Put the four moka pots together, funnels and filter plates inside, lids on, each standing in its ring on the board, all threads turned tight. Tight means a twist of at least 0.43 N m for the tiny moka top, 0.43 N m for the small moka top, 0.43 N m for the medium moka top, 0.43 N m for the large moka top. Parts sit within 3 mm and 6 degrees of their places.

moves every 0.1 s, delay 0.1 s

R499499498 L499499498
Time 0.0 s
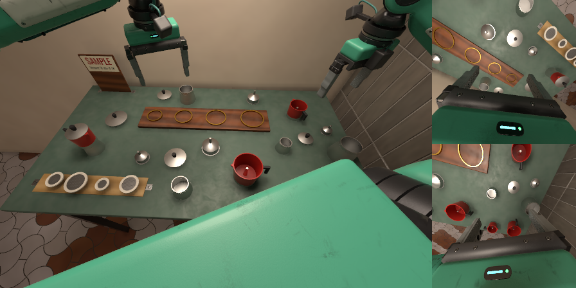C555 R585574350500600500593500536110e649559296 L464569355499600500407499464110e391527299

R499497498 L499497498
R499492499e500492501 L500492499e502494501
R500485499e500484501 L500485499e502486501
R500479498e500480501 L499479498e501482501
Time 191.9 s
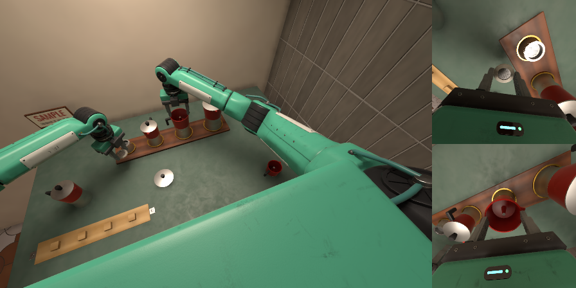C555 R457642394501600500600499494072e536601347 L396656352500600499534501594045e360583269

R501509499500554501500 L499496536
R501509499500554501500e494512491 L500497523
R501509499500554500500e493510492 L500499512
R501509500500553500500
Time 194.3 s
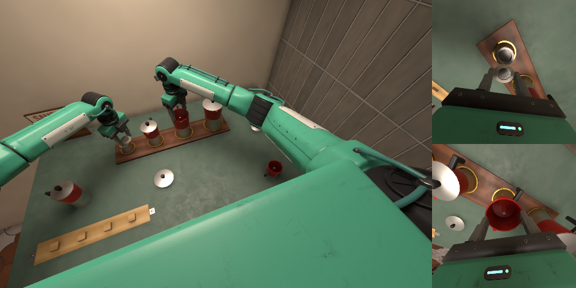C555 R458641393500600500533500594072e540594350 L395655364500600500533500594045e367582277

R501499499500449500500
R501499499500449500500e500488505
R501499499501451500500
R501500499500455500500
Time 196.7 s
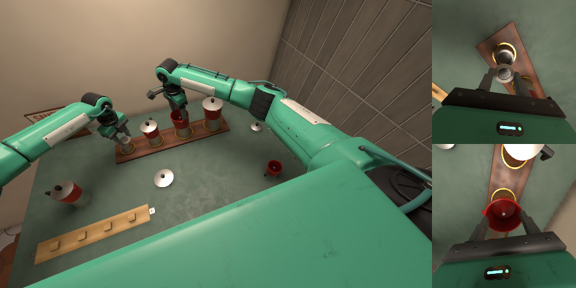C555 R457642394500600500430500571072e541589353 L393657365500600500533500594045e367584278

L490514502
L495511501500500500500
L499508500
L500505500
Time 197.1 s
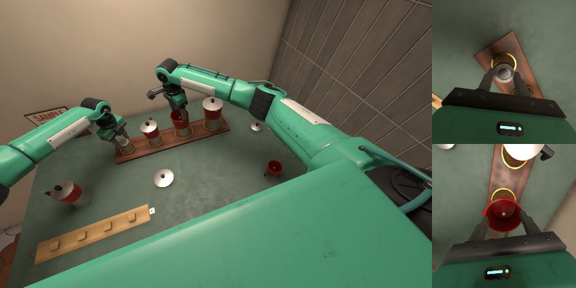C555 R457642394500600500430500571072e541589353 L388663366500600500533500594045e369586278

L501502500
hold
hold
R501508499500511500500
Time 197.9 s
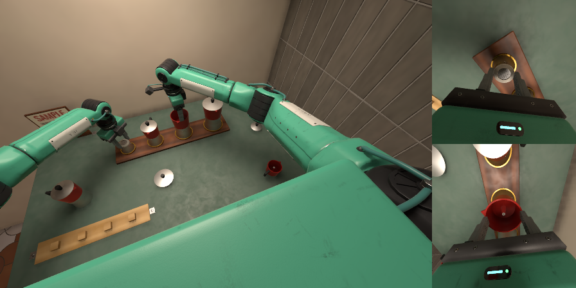C555 R457643394500600501475499597072e540592352 L388664367500600500534500594045e369586279

R501522499499545500500
R501524499499545500500
R502525499499545500500
R502526499499545500500
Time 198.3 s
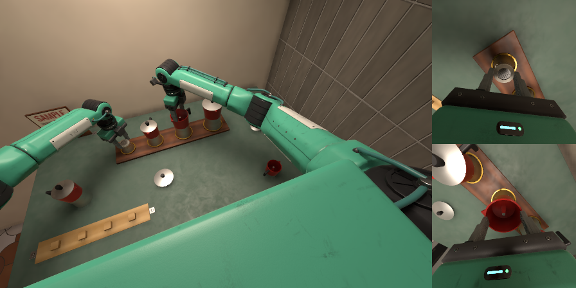C554 R457643395500600501541499591072e538596351 L388664367500600500534500594045e369586280

R501526499499545500500
R501526499498545500500
R501526499498545500500
R501526499498545501500
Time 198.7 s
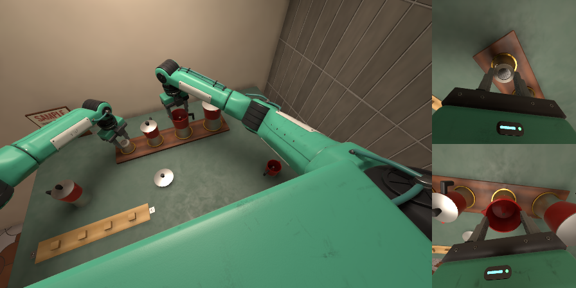C554 R457643395501600501589499546072e535599349 L388664367500600500534500594045e369586280

R501526499499545501500
R501526499499545501500
R501526500499545501500
R501526500499539501500
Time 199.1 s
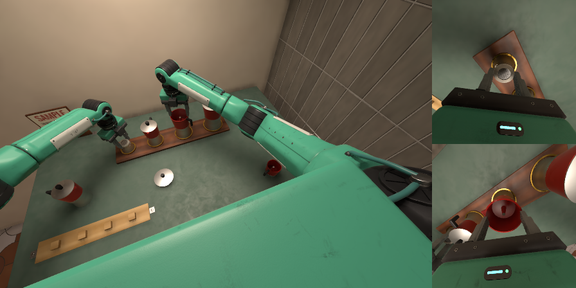C554 R457643395501600501598499481072e532603346 L388664367500600500534500594045e369586280

R501526500499527502500
R501526500499519502500
R501526500500516501500
R501527500500516501500
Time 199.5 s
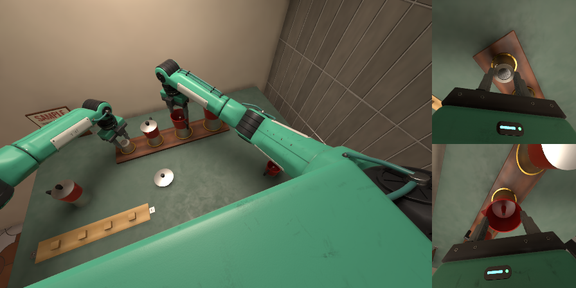C554 R457643395501600500587499451072e531605344 L388664367500600500534500594045e369586280

R501527500500516502500
R501527500500516501500
R501527500500516501500
R501526500500516501500
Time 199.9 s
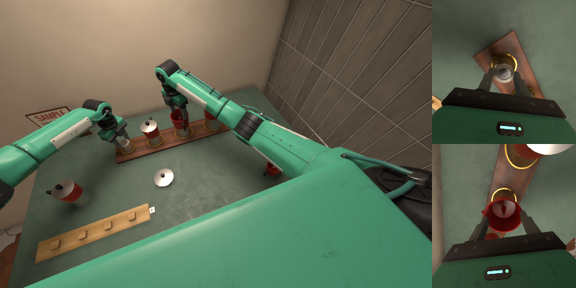C554 R457643395501600500574499433072e529607343 L388664367500600500534500594045e369586280

R501527500500516501500
R501527500500514501500
R501527500500511501500
R500501502500499500500 L500501502
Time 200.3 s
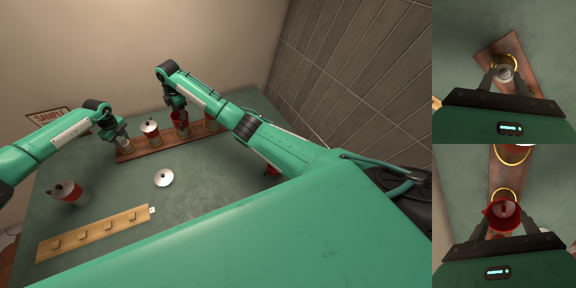C554 R457643395501600500562499421072e529608342 L388664368500600500534500594045e369586280

hold
hold
hold
hold
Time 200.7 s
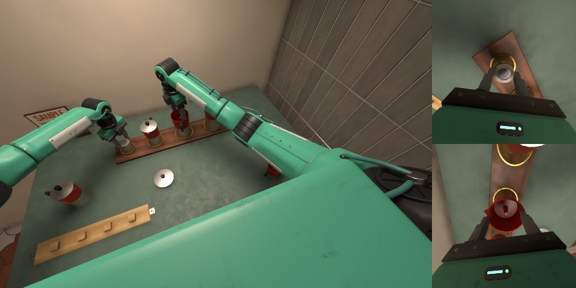C555 R457642394501600500565500424072e530608340 L389663366500600500534500594045e369586278

L501498499
hold
hold
hold
R502503499500504500500 L502499499500500500514
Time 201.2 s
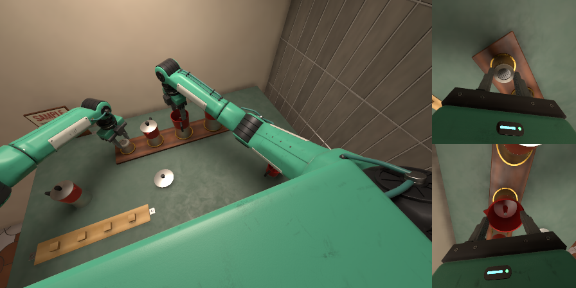C555 R457643394501600500565500424072e530608340 L389663366500600500533500594045e369586278

R502504499500509500500
R502505499500516500500
R502506500500522500500
R502506500500526500500
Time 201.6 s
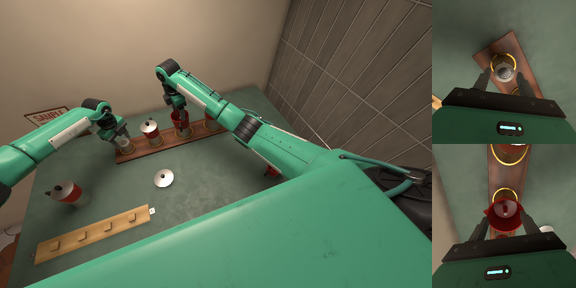C555 R457643394500600501551500414072e529609339 L389663366500600500533500594059e369586278

R503506500500526500500
R503503499500516500500 L500499500
R503501499501506500500 L500497499
R502498499 L501491499
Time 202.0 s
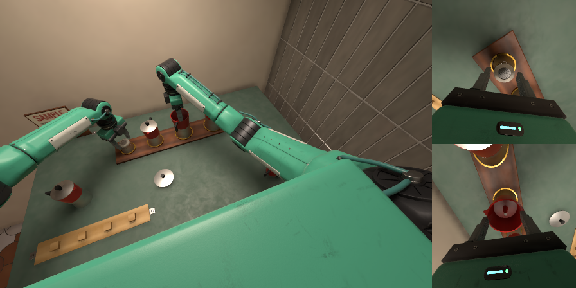C555 R458643394501600501526500403072e528611337 L389663366500600500534500594059e369586278

R502495499 L503484498
R502489499 L508479494
R504483497500498500500 L514475488
R513484493500491500500 L523472481
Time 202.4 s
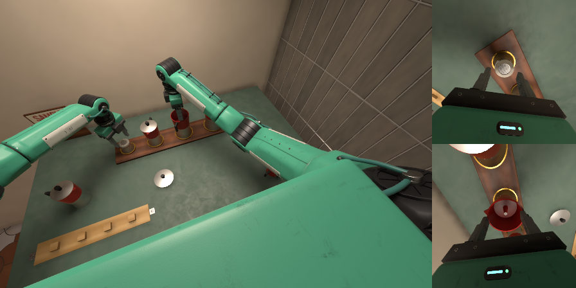C555 R458640393501600501525501403072e528610338 L391656364500600500533500594059e366582275

R523487488500483500500e526503506 L532469476500500500477
R537492482500473500500e550500513 L538471472
R548496477500465500508e570491518 L541476470
R555500473499460500500e580481518 L542488469
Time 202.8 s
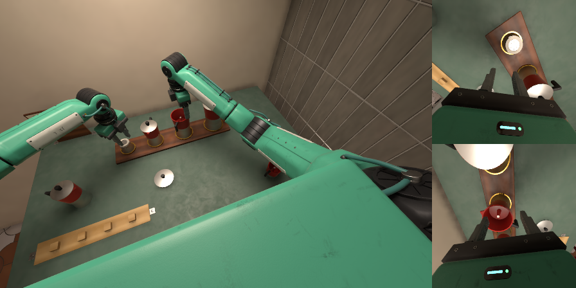C555 R470635388500600502555501416074e550610343 L405644354500600500533500594036e362578271

R556502471499457500500e582470516 L542502469
R555505470499457500500e579464510 L540517469
R555509470498458499500e570472499 L538528470
R555513471498458499500e562484488 L536533472500500500500
